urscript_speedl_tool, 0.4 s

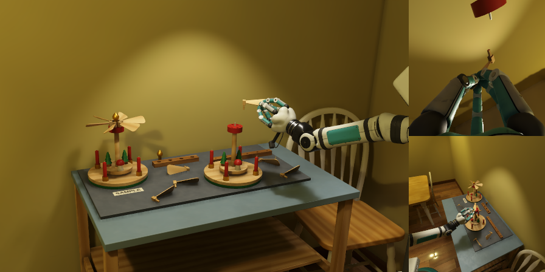R 230 463 1694, -59 -26 77, -3 -94 -34, 3, tips 0 -3 146, 11 -3 146, 6 10 146, -7 11 146, -11 -2 148. Base. Camera 772, 1 33 95, 100 -2 0

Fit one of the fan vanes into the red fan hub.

speedl(in_tool([0.013, -0.060, -0.015, 0.00, 0.00, 0.00]), a=5)
rq_move(255)
set_thumb([0.000, 0.000, 0.000])
set_index([0.000, 0.000, 0.000])
set_middle([0.000, 0.000, 0.000])
set_ring([0.000, 0.000, 0.000])
set_little([0.000, 0.000, 0.000])
set_base([0.000, 0.000, 0.000])
